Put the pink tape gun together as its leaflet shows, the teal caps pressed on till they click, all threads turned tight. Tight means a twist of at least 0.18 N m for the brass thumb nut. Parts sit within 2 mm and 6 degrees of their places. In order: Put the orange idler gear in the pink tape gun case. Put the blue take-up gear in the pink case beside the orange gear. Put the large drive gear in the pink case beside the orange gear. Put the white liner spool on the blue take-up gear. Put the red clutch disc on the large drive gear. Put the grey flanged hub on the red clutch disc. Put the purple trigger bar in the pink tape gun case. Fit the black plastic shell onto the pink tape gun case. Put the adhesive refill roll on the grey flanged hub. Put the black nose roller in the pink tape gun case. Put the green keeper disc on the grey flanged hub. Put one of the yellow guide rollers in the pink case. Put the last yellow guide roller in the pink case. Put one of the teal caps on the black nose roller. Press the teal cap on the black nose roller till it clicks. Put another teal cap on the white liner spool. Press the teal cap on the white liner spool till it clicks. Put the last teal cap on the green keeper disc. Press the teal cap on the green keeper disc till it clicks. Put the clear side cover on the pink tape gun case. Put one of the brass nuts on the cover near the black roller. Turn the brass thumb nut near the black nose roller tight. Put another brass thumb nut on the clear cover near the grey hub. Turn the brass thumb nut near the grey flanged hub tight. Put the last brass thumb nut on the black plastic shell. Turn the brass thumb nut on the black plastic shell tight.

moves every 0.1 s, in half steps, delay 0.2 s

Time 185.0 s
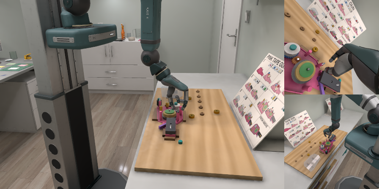C521 R533601468498599485596498474011t515528624i516565626m507544574e501460484

R490516394485504505500
R490516396486502504500
R493518410489502505500
R493522435491500504500
R495520461495500503500
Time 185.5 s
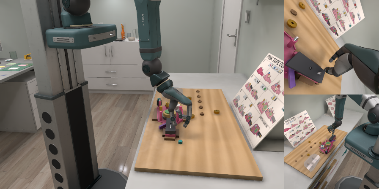C521 R531605440493596474596499471011t515528624i516565626m507544574e495466469

R497510484
hold
hold
R499514498
R501528497
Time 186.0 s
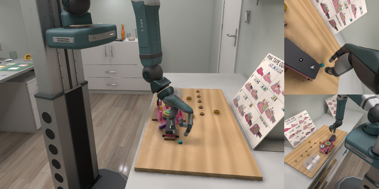C521 R530608433491595471596500471011t515528624i516565626m507544574e493470465

R500530500
R500524500
R500520500
R500518500
R500512500
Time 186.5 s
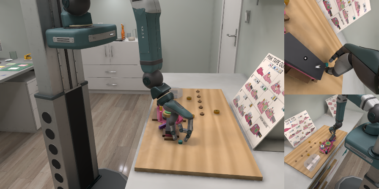C521 R530614433491595471596500471011t515528624i516565626m507544574e494476464

hold
R498502501500500500500i499500500
hold
Rt500504500i500495500
hold
Ri500495500
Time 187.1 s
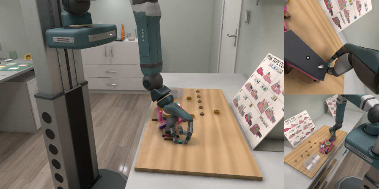C521 R531616433491595470596500471011t515528624i515565625m507544574e495478463

Rt500504500i501493499
Ri501493499
Rt500503500i501493499
Rt501502500i501495499
Rt501506498i502492497m500500498
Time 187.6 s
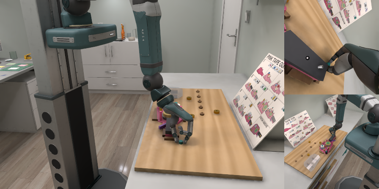C521 R531616433491595470596499471004t515533624i515561626m507544574e495478463

R496500502t501507498i502491497m500500497
R498482501t500509497i501490497m500500497
R500460504i501491498m500500497
R498438523500496500500t501509498m500500497
R494432547500492500500t501508498m500500497
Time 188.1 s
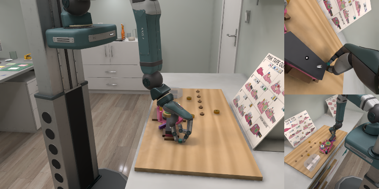C521 R531613433491595470596500471003t515533624i516559626m507544571e494477464

R493448574500488500500
R494470594500484500500m500500497
R492482604501480502500
R491484606501478502500
R491484606500478500500m500500497
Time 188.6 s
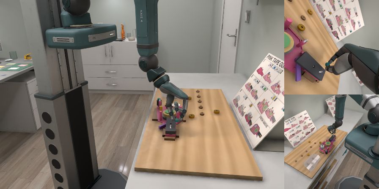C521 R529600450495595469598499481003t515533624i516559626m507544567e495462472

R492486608500478500500
R493494605500476500500
R495504596500478500500m500501499
R495526564501484502500
R499540529
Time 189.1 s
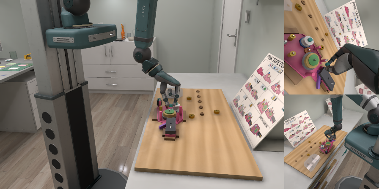C521 R526597477501595468600500502003t515533624i516559626m507544564e501458486

R502532508
R502512504502500499500
hold
hold
R502502499
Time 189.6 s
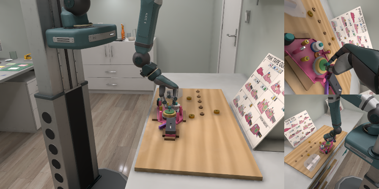C521 R526603483502595469600500507004t515533624i516559626m507545563e506464491

R502504499
R500506500
R500506500
R500508500
R500510500
